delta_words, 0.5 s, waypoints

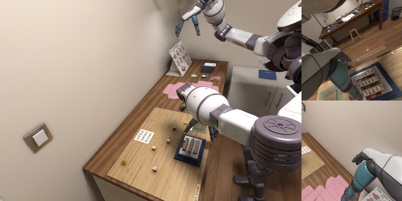R 239 269 1203, 0 100 0, -98 0 18, 119, tips 21 -14 152, 30 130 154, 6 130 155. L 215 671 638, -14 99 -2, -92 -12 36, 119, tips 22 14 152, 30 -130 154, 6 -130 155. Base. Camera 1644, -5 56 83, 100 8 0

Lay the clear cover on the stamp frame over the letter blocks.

R right 0 L right 12 up 4 away 41 tipright 2 close 35t500479501i500523501m500520499 B500500500
